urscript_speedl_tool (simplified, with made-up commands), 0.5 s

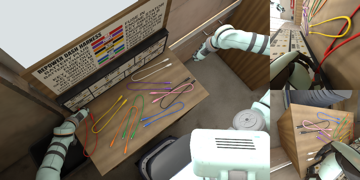R 293 908 489, -9 77 64, -54 50 -68, 11, tips 14 23 90, 15 56 91, 5 37 62. L -274 1038 225, -34 83 45, -78 1 -62, 2, tips 16 -28 90, 17 -47 92, 6 -38 53. Base. Camera 1075, 0 95 31, 100 0 0

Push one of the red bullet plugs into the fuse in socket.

right: speedl(in_tool([0.000, 0.000, 0.000, 0.00, 0.00, 0.00]), a=5)
right: rq_move(222)
right: set_thumb([0.000, 0.000, 0.000])
right: set_index([0.000, 0.000, 0.000])
right: set_middle([0.000, 0.000, 0.000])
left: speedl(in_tool([0.000, 0.000, 0.000, 0.00, 0.00, 0.00]), a=5)
left: rq_move(255)
left: set_thumb([0.000, -0.016, -0.012])
left: set_index([0.003, 0.014, -0.013])
left: set_middle([0.000, 0.000, 0.000])
set_base([0.000, 0.000, 0.000])
